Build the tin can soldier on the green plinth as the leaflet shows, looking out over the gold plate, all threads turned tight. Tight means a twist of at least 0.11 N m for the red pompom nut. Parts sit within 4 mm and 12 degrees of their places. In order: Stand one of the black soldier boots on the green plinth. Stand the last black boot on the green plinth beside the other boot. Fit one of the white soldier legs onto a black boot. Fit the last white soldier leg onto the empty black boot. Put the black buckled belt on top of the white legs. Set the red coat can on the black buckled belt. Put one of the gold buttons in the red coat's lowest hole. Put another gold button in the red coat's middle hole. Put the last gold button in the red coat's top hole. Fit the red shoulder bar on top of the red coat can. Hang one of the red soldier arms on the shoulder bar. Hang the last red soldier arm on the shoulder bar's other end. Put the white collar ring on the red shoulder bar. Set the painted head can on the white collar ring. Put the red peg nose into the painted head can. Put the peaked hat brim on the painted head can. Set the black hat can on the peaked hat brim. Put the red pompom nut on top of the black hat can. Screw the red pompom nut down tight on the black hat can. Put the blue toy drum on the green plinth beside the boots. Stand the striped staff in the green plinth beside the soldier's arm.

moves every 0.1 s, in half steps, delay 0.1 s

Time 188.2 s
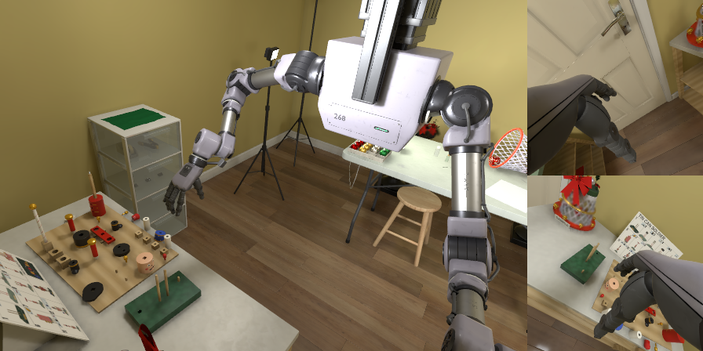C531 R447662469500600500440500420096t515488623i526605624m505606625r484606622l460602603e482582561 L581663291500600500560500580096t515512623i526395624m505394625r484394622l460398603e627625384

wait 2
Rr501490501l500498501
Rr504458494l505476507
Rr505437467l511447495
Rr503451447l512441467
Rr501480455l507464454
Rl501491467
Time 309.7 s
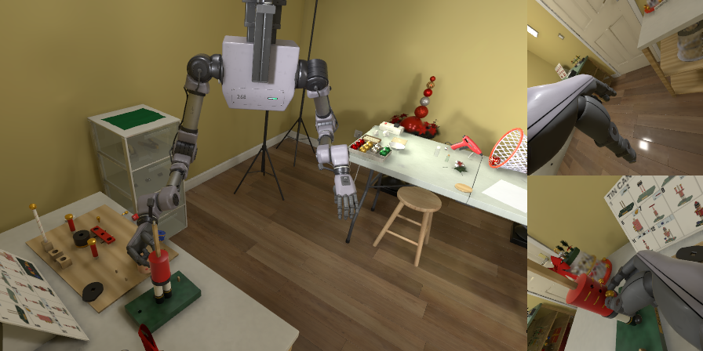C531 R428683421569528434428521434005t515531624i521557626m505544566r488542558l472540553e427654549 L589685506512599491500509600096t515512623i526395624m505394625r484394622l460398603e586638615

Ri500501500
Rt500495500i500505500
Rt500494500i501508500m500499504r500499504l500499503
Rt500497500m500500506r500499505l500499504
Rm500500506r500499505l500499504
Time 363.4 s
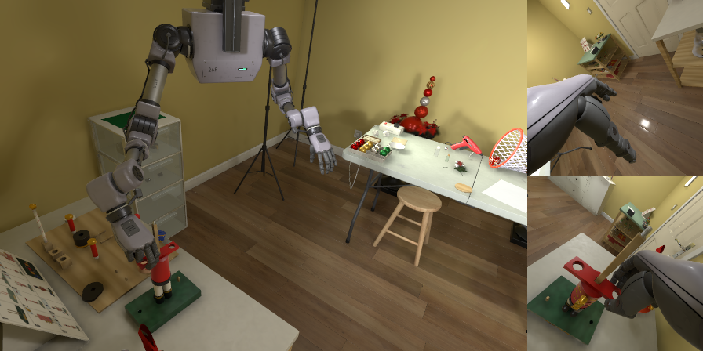C531 R429667408504600499579496439025t515528624i522569625m505567626r488542556l472540551e403613501 L571663553515599496466509594096t515512623i526395624m505394625r484394622l460398603e530616655

hold
Rt500508498i500499499m500493497
Rt500501500i500499500m500499500
Rt500499500i500501500m500501500
hold
Rt500499500i500502500m500501500
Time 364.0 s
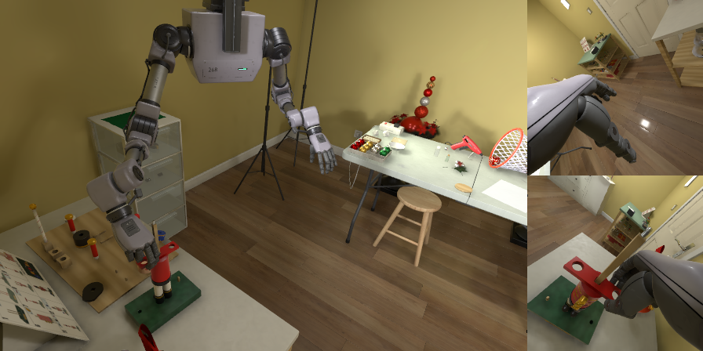C531 R429667408504600499579496439028t515526624i523570625m505568626r488542556l472540551e403613502 L571663553515599496466509594096t515512623i526395624m505394625r484394622l460398603e530616655

Ri500502500
Rt500495500i500505500m500505500
Rt500494500i500505500m500507499r500498504l500499504
Ri500503500m500505499r500498506
Ri500499500r500498506l500499505
Ri500499500r500499505l500499504
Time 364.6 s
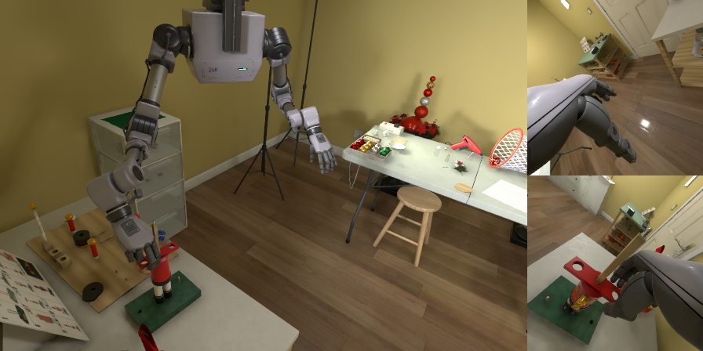C531 R429667408504600499579496439040t515520624i523576625m505575625r489540561l473539555e403613502 L571663553515599496466509594096t515512623i526395624m505394625r484394622l460398603e530616655

Rt500499500r500500504l500499504
R498490498
R494472494
R486460492t500501500i500499500m500499500
R480460493
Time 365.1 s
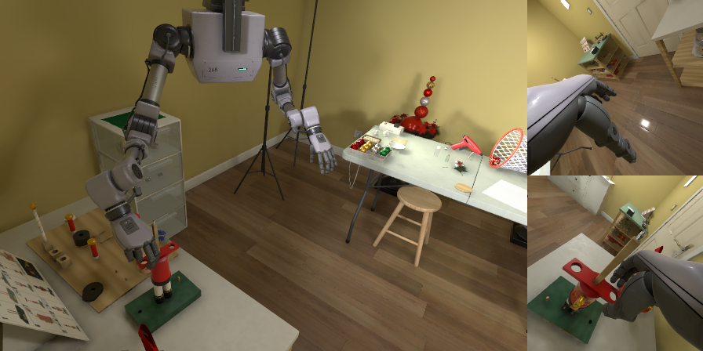C531 R429664408504600499579496439041t515519624i523575625m505575625r489540566l473538559e402612501 L571663553515599496466509594096t515512623i526395624m505394625r484394622l460398603e530616655

R470476503
R455496514
R445514526
R437522532500498500500
R427530542500498502500
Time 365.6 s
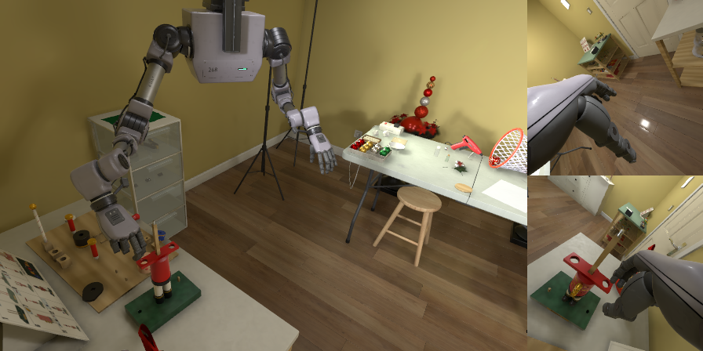C531 R417661411504600499579496439039t515520624i523574625m505574625r489540566l473538559e389612505 L571663553515599496466509594096t515512623i526395624m505394625r484394622l460398603e530616655

R412538553
R402546565502498502500
R398550569
R400550571
R401548573500498500500
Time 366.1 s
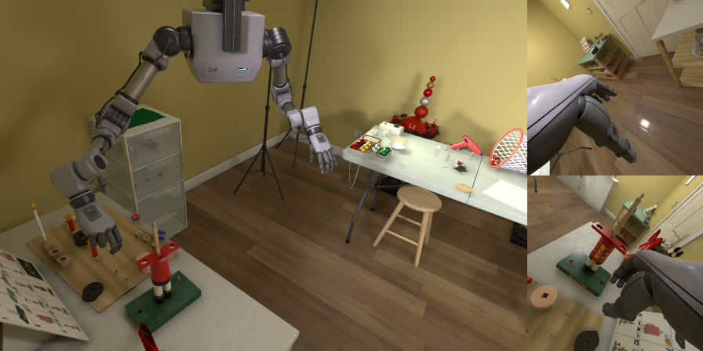C531 R395671425502600499580498441039t515520624i523574625m505574625r489540566l473538559e371611517 L571663553514599496466509594096t515512623i526395624m505394625r484394622l460398603e530616655

R405546573500498502500
R405546577502498502500
R413538575502498502500
R422528571
R446522556
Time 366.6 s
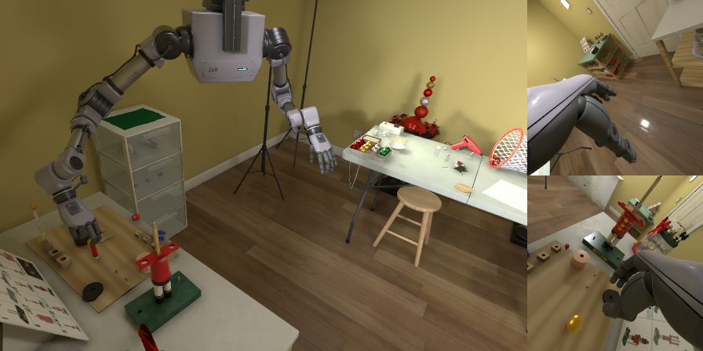C531 R369683445500600500581500442039t515520624i523574625m505574625r489540566l473538559e351601531 L571663553514599496466509594096t515512623i526395624m505394625r484394622l460398603e530616655

R473522533
R494518514
R500510504
R500502502
hold
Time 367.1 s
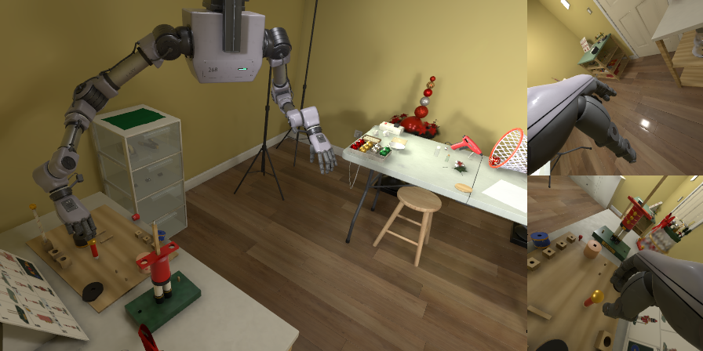C531 R362688454500600500581500442039t515520624i523574625m505574625r489540566l473538559e347598534 L571663553515599496466509594096t515512623i526395624m505394625r484394622l460398603e530616655

hold
hold
R504514502
R506528506500498502500
R510538508
R508540508
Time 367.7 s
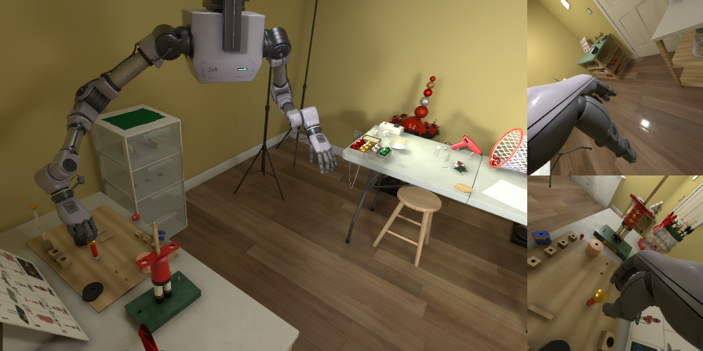C531 R363692455499600500582500443039t515520624i523574625m505574625r489540566l473538559e350602535 L571663553515599496466509594096t515512623i526395624m505394625r484394622l460398603e530616655

R506536508
R504526506
R502514504
hold
hold
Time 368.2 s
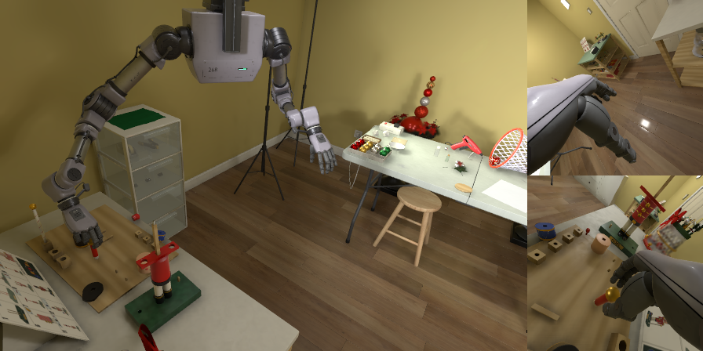C531 R364699456499600500582500443039t515520624i523574625m505574625r489540566l473538559e354606535 L571663553515599496466509594096t515512623i526395624m505394625r484394622l460398603e530616655

Rt500502500i500498500m500499500
Rt500505500i500495500m500496500
Rm500496500
Rt500505500i500495500m500496500
Rt500504500i500495500m500496500
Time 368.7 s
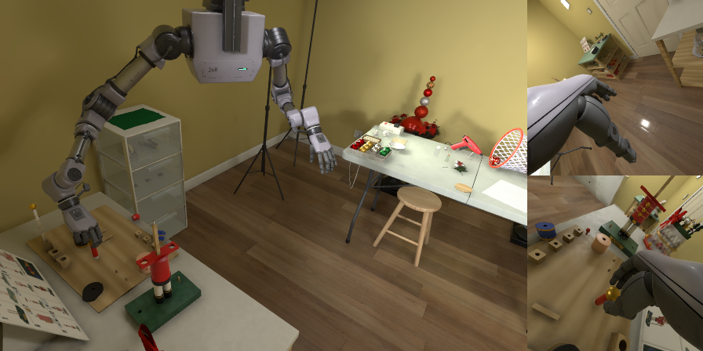C531 R364699456499600500582501443029t515525624i522569625m505570625r489540566l473538559e354606535 L571663553515599496466509594096t515512623i526395624m505394625r484394622l460398603e530616655

Rt500504500i500495500m500496500
Rt500504500i500495500m500496500
Rt500505500i500495500m500496500
Rt500499500i500499500m500495500
Rt500507498i500496499m500498499
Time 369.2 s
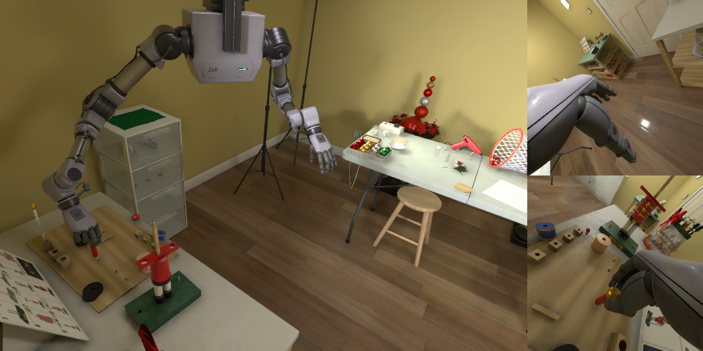C531 R364699456499600500582500443022t515528625i522564626m505565625r489540566l473538559e354606535 L571663553515599496466509594096t515512623i526395624m505394625r484394622l460398603e530616655

Rt501516495i499493497m500496497r500500497l500500498
Rm500496498
Rm500495498r500500497l500500497
Rt502514496i499492498m500493498r500500497
Rt502514496l500500498
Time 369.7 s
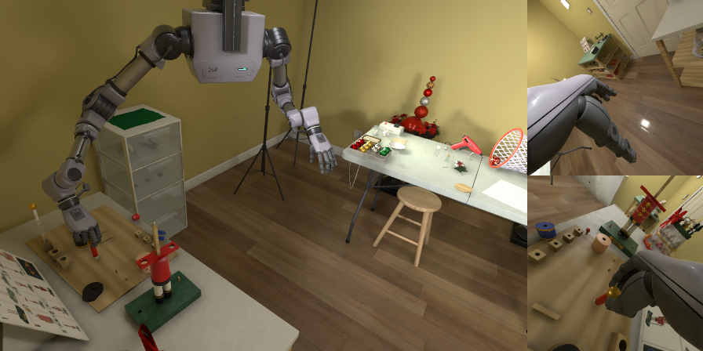C531 R364699456499600500582501443020t515530624i522563625m505565625r489540562l473538556e354606535 L571663553515599496466509594096t515512623i526395624m505394625r484394622l460398603e530616655

Rt502515496r500500497l500500498
Rr500501497l500500498
R500496500l500501498
R500480500r500501498l500501498
R504462496r500501498l500501498
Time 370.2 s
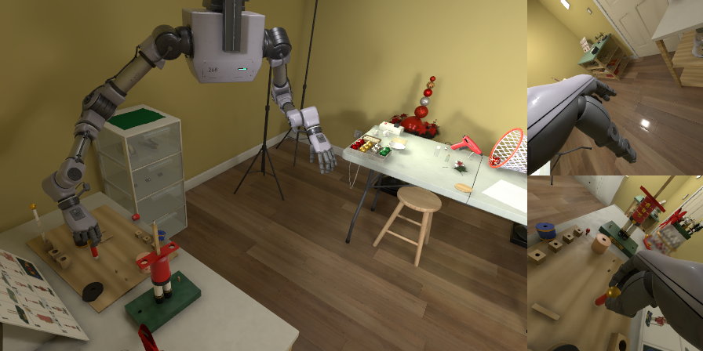C531 R364698456499600500582500443019t515530624i522563625m505565625r488541558l473538554e354606535 L571663553515599496466509594096t515512623i526395624m505394625r484394622l460398603e530616655

R529446477502502500500
R557436458
R576430447500504498500r500501499l500501499
R580426443
R578426441500504500500
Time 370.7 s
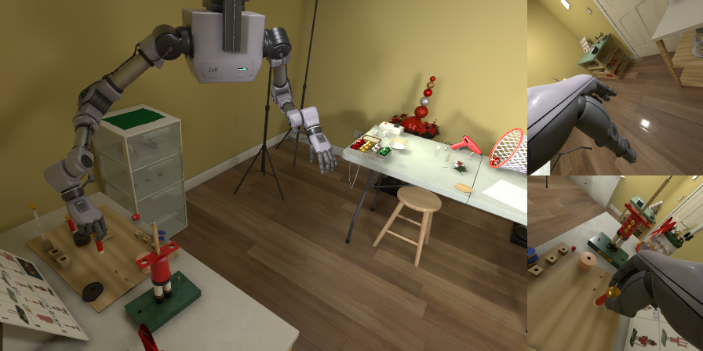C531 R377682447500600501581501441019t515530624i522563625m505565625r488543556l472539551e350602534 L571663553515599496466509594096t515512623i526395624m505394625r484394622l460398603e530616655

R580426439500504500500
R580424439500504500500
R578426441500504500500
R578428439500504500500
R582428437500504498500
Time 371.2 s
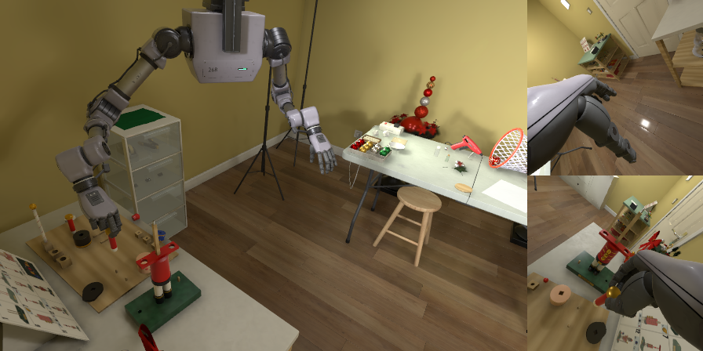C531 R398661430499600501578501438019t515530624i522563625m505565625r488543556l472540551e361608524 L571663553515599496466509594096t515512623i526395624m505394625r484394622l460398603e530616655

R580432439500506500500
R580436439
R580442437500504500500t503517495i499491497m500492497
R578452439500504500500
R564474450498504500500t502518495i499490497m500491497
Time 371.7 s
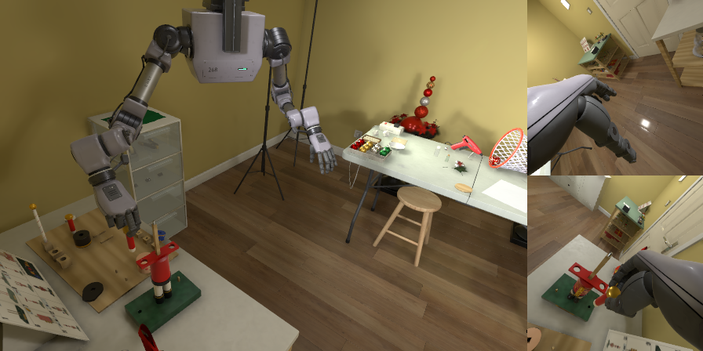C531 R420643413500600501576501434019t515530624i522563625m505565625r488543556l472540551e387612506 L571663553515599496466509594096t515512623i526395624m505394625r484394622l460398603e530616655

R547494462498504500500t502519494i499489497m500491496
R525510479
R508516492
R498514500
hold
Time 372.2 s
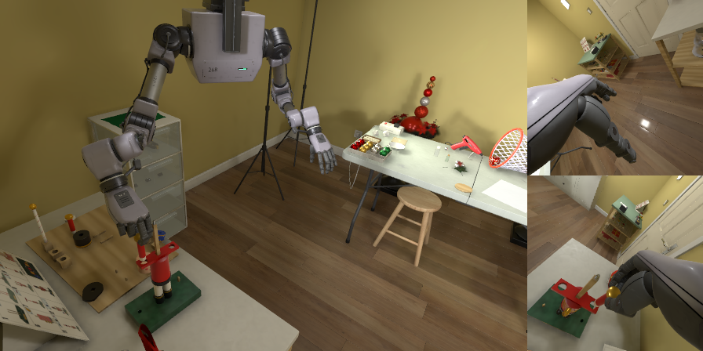C531 R429644406500600501574501433019t516530624i522563625m505564625r488543556l472540551e402610499 L571663553515599496466509594096t515512623i526395624m505394625r484394622l460398603e530616655

hold
R500500500
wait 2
R500500502
R500502506500500498500
R500506506498500496500
R500508504
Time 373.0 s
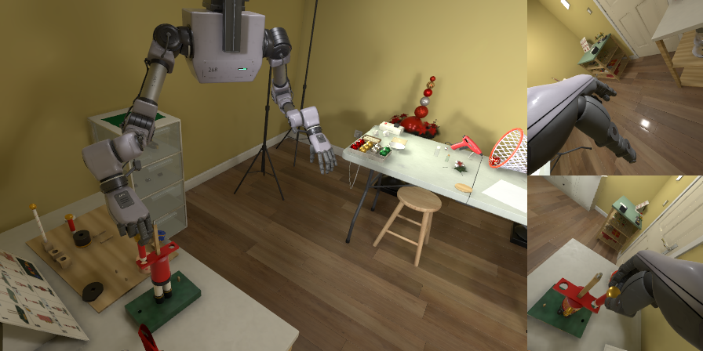C531 R429644407501600500574500433019t516530624i522563625m505564625r488543556l472540551e401611500 L571663553515599496466509594096t515512623i526395624m505394625r484394622l460398603e530616655

R500510502500500500500
R500510500
R500512500
R500512500
R500508500
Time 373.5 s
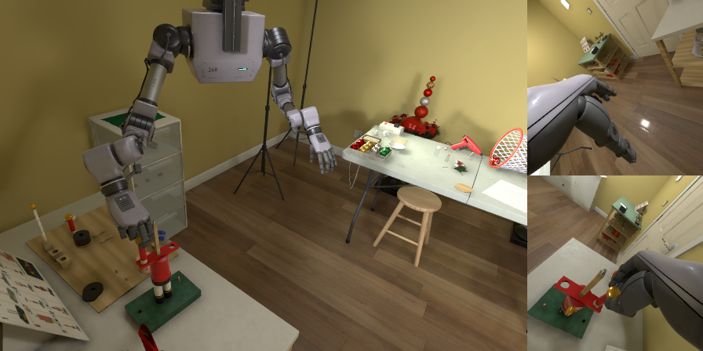C531 R429648407501600500574499433019t516530624i522563625m505564625r488543556l472540551e401612501 L571663553515599496466509594096t515512623i526395624m505394625r484394622l460398603e530616655

hold
hold
R500520500
R500542500
R500558502
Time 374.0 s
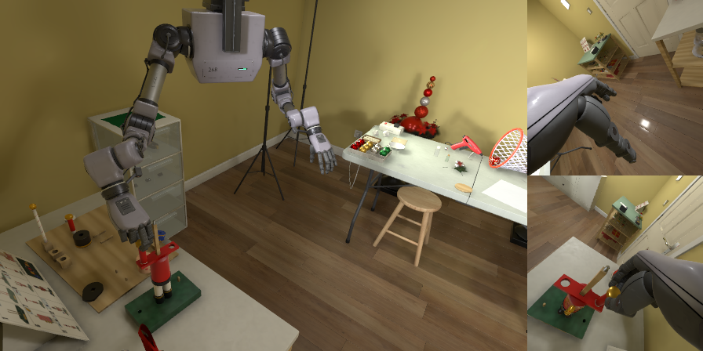C531 R429652407501600500574499433019t516530624i522563625m505564625r488543556l472540551e401612501 L571663553515599496466509594096t515512623i526395624m505394625r484394622l460398603e530616655

R500562500
R500552500
R500534500
R500516500
R500506500
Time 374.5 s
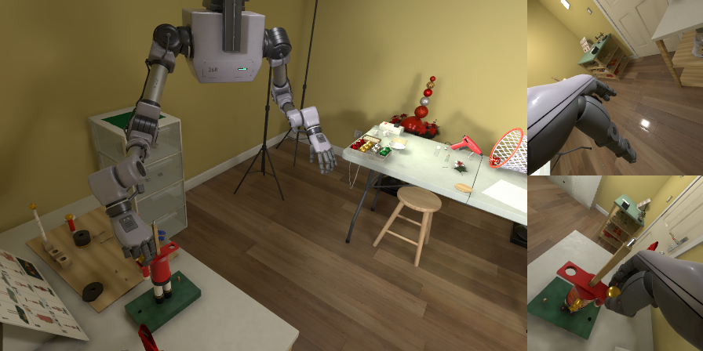C531 R429664407501600500574499433019t516530624i522563625m505564625r488543556l472540551e403613502 L571663553515599496466509594096t515512623i526395624m505394625r484394622l460398603e530616655

hold
hold
Rt501515496i499492498m500494498
Rt500505499i500497499m500498499
Rt500499500i500501500m500501500
hold
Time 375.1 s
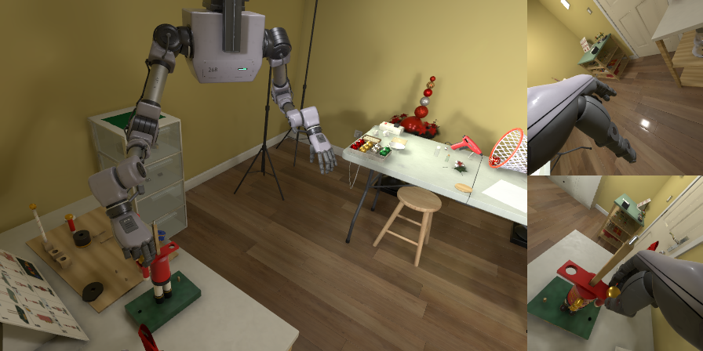C531 R429664407501600500574499433020t515529624i522563626m505565625r488543556l472540551e404613502 L571663553515599496466509594096t515512623i526395624m505394625r484394622l460398603e530616655

Ri500501500
Rt500499500i500501500m500501500
Rt500497500i500503500m500503500
Rt500493500i501508500m500507500r500499503l500499502
Ri501508500m500507500r500499505l500499504
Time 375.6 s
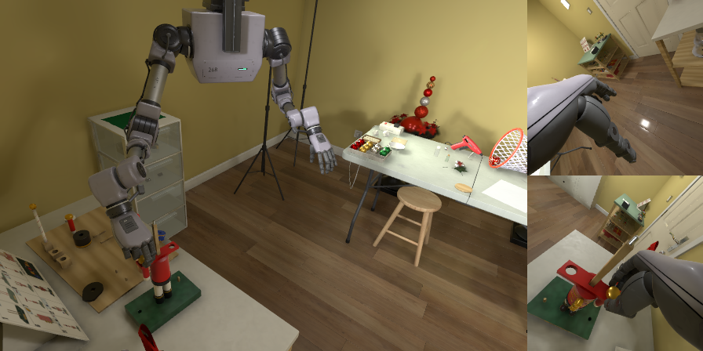C531 R429664407501600500574499433027t515526625i522567626m505568625r488543556l472540551e404613502 L571663553515599496466509594096t515512623i526395624m505394625r484394622l460398603e530616655

Rm500504500r500499505l500499505
Rr500499505l500499505
Rr500499505l500499504
R500496500r500499504
R496480496
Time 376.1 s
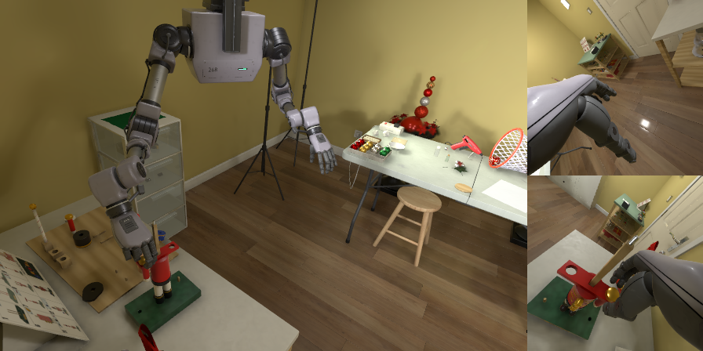C531 R429664407501600500574499433038t515521624i523574626m505574625r489541563l473538558e404613502 L571663553515599496466509594096t515512623i526395624m505394625r484394622l460398603e530616655

R490460492500502500500t500499500l500500501
R474448497500510498500
R458450509500520498500
R441472528500532498500
R433494542498542496500
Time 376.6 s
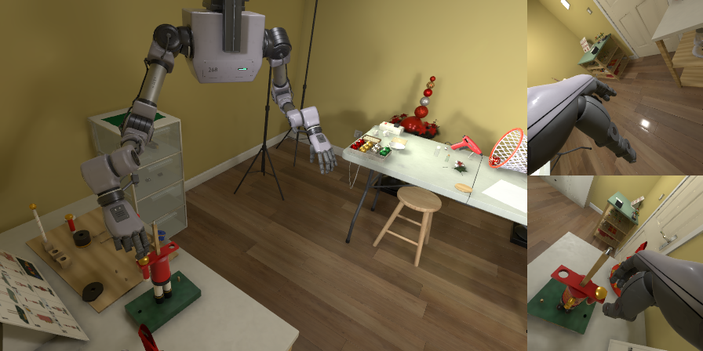C531 R422653408502600499566498425039t515520624i523574626m505574625r489540565l473538560e393614506 L571663553514599496466509594096t515512623i526395624m505394625r484394622l460398603e530616655

R422514555498550496500
R414524561498554494500
R414530563496554494500
R416532563496554496500
R422534563498552496500
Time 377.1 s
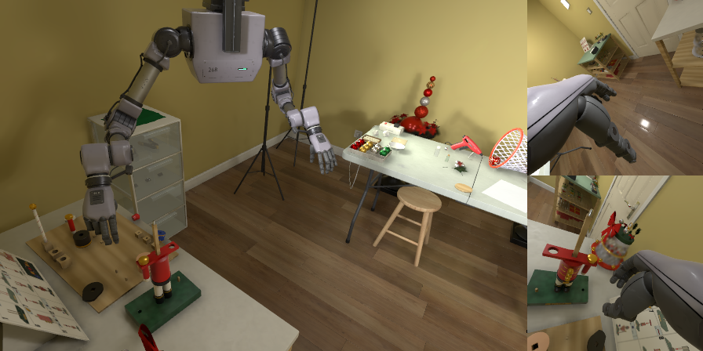C531 R402657422505600495528494404039t515520624i523574626m505574625r489540565l473538560e373617526 L571663553514599496466509594096t515512623i526395624m505394625r484394622l460398603e530616655

R422538563498554494500
R422538561496554494500
R424536559496552496500
R424536561498552496500
R430532558498548496500
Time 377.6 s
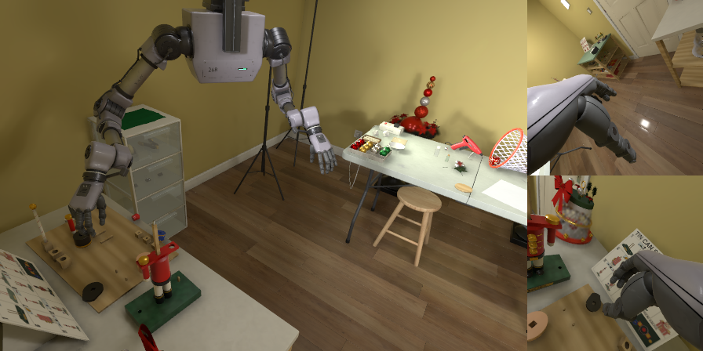C531 R378667440506599489474491404039t515520624i523574626m505574625r489540565l473538560e355610548 L571663553514599496466509594096t515512623i526395624m505394625r484394622l460398603e530616655

R442522544498540496500
R457514531498530496500
R477506517500518498500
hold
hold
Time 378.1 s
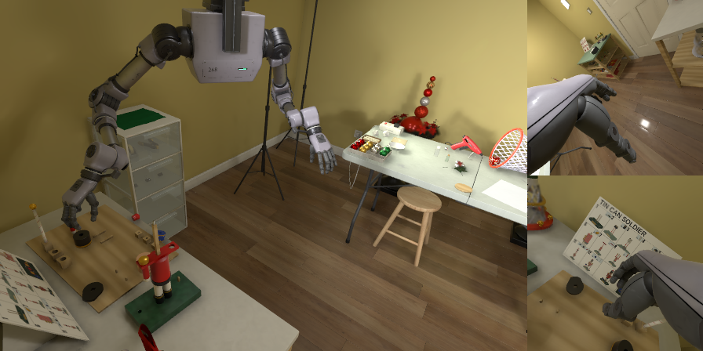C531 R367672449505599486448491415039t515520624i523574626m505574625r489540565l473538560e350607553 L571663553515599496466509594096t515512623i526395624m505394625r484394622l460398603e530616655

hold
B501501500
B505509500
B511523499
B517535499
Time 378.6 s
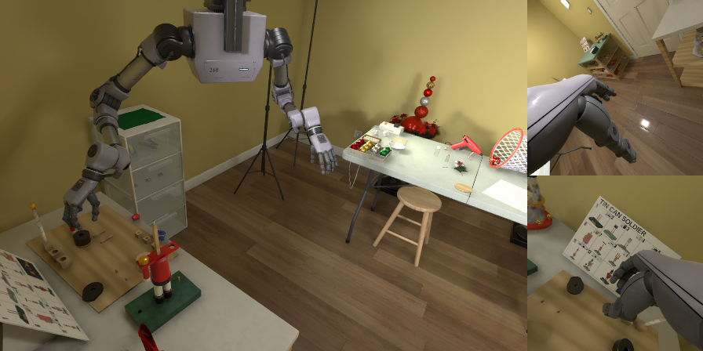C531 R371672449505599487448491415039t515520624i523574626m505574625r489540565l473538560e355607552 L575663553515599496466509594096t515512623i526395624m505394625r484394622l460398603e535616655

B520541499
B519538500
B513527500
B506512500
hold
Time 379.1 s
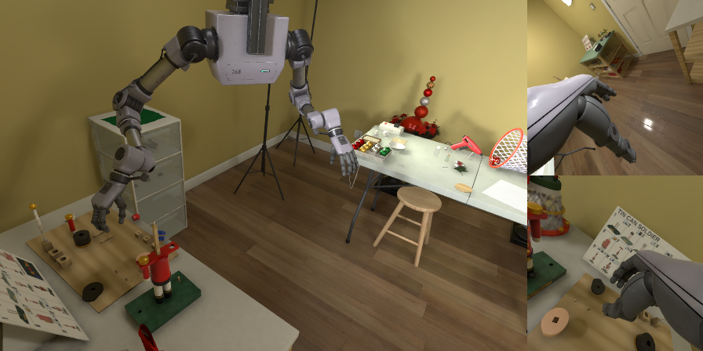C531 R391672448505599487448491415039t515520624i523574626m505574625r489540565l473538560e374607552 L595663552515599496466509594096t515512623i526395624m505394625r484394622l460398603e554616654

hold
hold
hold
hold
R490498510500510500500
R475496521498520498500
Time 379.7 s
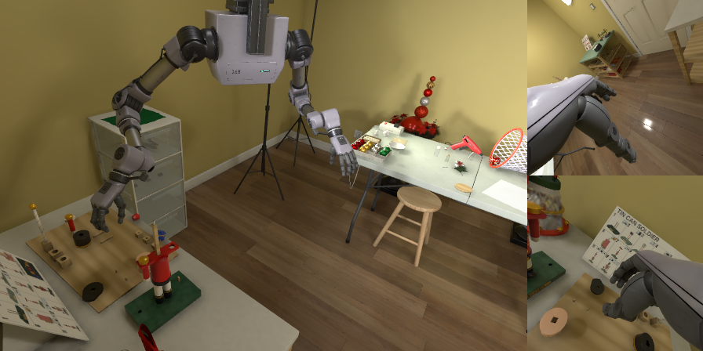C531 R389672448505599487447491415039t515520624i523574626m505574625r489540565l473538560e372606552 L593663552515599496466509594096t515512623i526395624m505394625r484394622l460398603e553616654

R455502538498534496500
R434508556498550496500
R420518567498558496500
R412524571498560494500
R407528573496562494500
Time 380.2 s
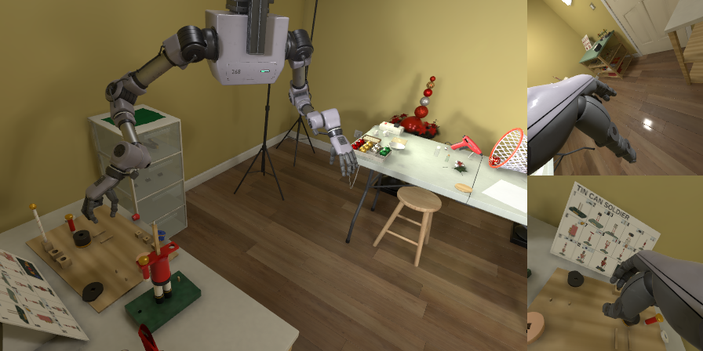C531 R373674462503599483418493444039t515520624i523574626m505574625r489540565l473538560e364596556 L594663552514599496466509594096t515512623i526395624m505394625r484394622l460398603e553616654

R405528573496564496500
R405530575498562496500
R406530571498560494500
R404530571498562494500
R406526565498560496500
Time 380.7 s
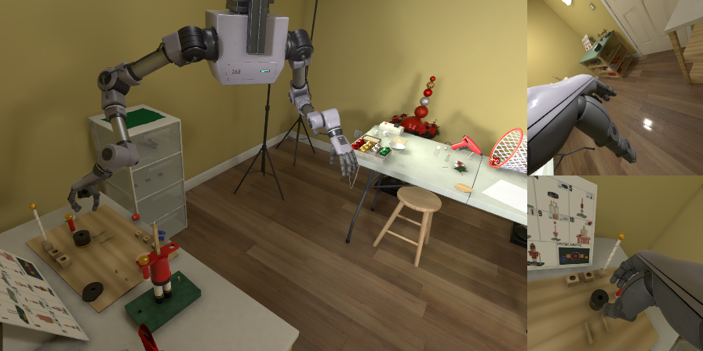C531 R350681480498598480400496493039t515520624i523574626m505574625r489540565l473538560e360589557 L593663552514599496466509594096t515512623i526395624m505394625r484394622l460398603e553616654

R416520555498552496500
R433516540498540498500
R459516521500522500500
R486520506502508500500
R500514496
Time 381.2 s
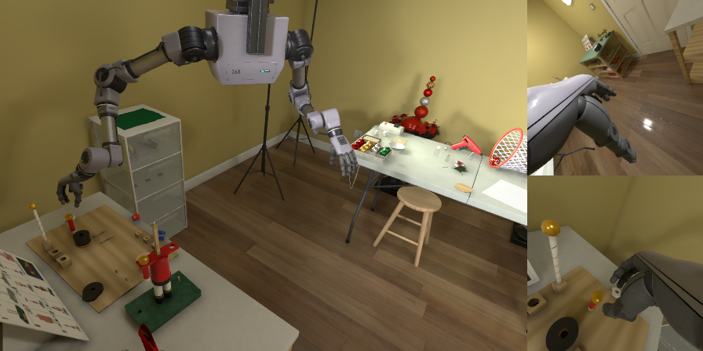C531 R330687493492598480406500534039t515520624i523574626m505574625r489540565l473538560e359587556 L593663552515599496466509594096t515512623i526395624m505394625r484394622l460398603e553616654

R502506496500500500500
hold
hold
hold
R498512494
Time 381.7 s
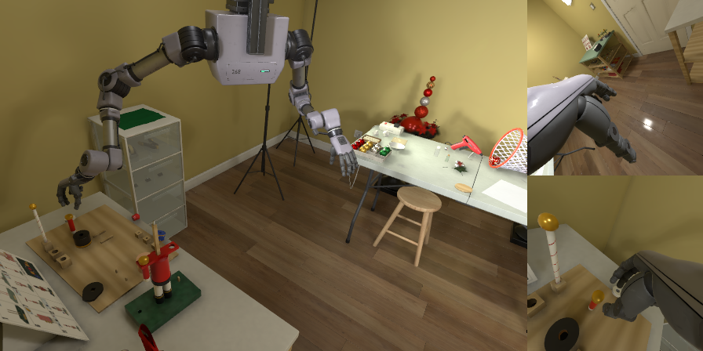C531 R330689492492598480406500535039t515520624i523574626m505574625r489540565l473538560e361590556 L593663552515599496466509594096t515512623i526395624m505394625r484394622l460398603e553616654

R494524488
R495534482
R493536480
R495532484
R496524490
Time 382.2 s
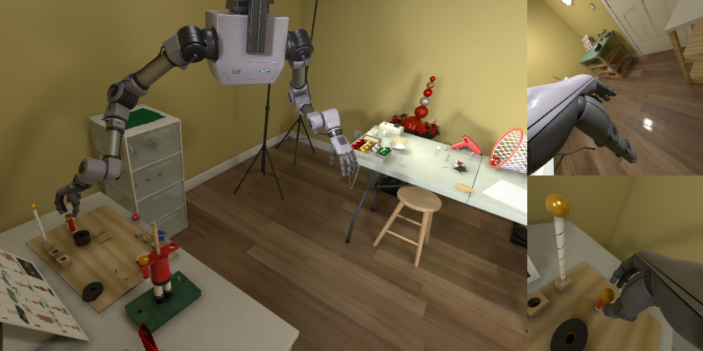C531 R328697488493598481406500535039t515520624i523574626m505574625r489540565l473538560e370603555 L594663552515599496466509594096t515512623i526395624m505394625r484394622l460398603e553616654

R498512494
hold
hold
Rt500502500i500497499m500499500
Rt500505500i499493499m500496500
Rt500505500i499495500m500496500
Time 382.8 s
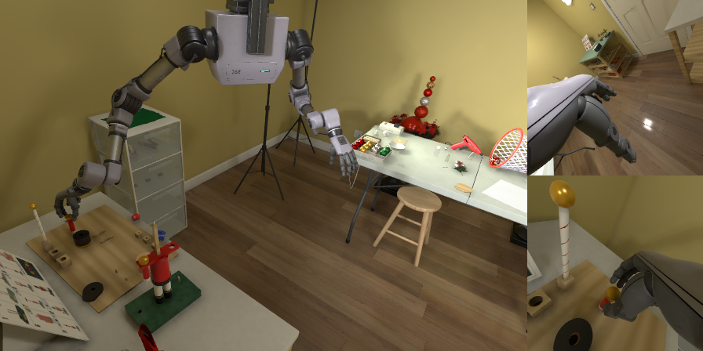C531 R328699487493598480406500535037t515521624i523572625m505573625r489540565l473538560e372606554 L593663552515599496466509594096t515512623i526395624m505394625r484394622l460398603e553616654

Rt500505500i500496500m500496500
Rt500504500i500496500m500496500
Rt500504500i500495500m500496500
Rt500504500m500496500
Rt500502500i500495500m500496500
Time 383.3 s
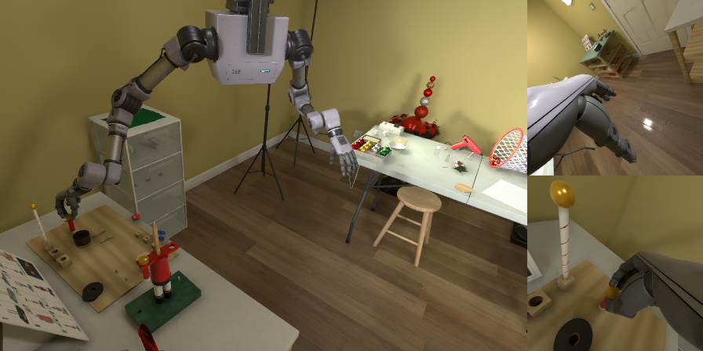C531 R328699487492598480406500535024t515527625i522565625m505567625r489540565l473538560e372606554 L593663552515599496466509594096t515512623i526395624m505394625r484394622l460398603e553616654

Rt500501500i500499500m500501500
Rt500509498i500497499m500498499l500500499
Rt501517495i500494498m500494498r500500497l500500497
Rt502521493i499490496m500491496
Rt502519494r500500497l500500498
